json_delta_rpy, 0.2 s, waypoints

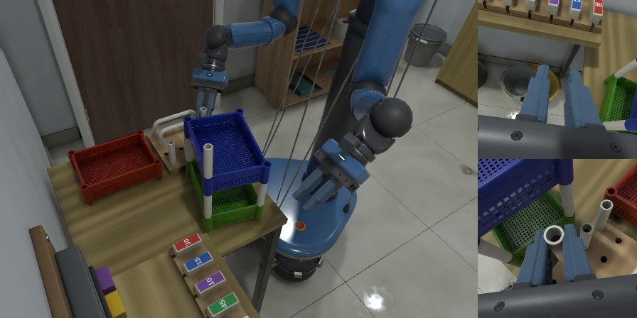R 477 34 916, 46 61 -64, 80 -60 0, 18. L 442 462 1014, 76 7 -64, 9 -100 0, 21. Base. Camera 790 786 1582, -35 -60 -72, -89 45 6

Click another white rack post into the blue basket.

{"right": {"position": {"x": -26.2, "y": 38.4, "z": 133.6}, "rotation": {"roll": -0.2, "pitch": -0.1, "yaw": 10.7}, "grip": 0.00}, "left": {"position": {"x": 0.3, "y": -0.1, "z": -0.4}, "rotation": {"roll": 0.1, "pitch": -0.1, "yaw": -0.5}}, "base": {"forward": -0.6, "left": 0.1, "turn_left": 0.0}}
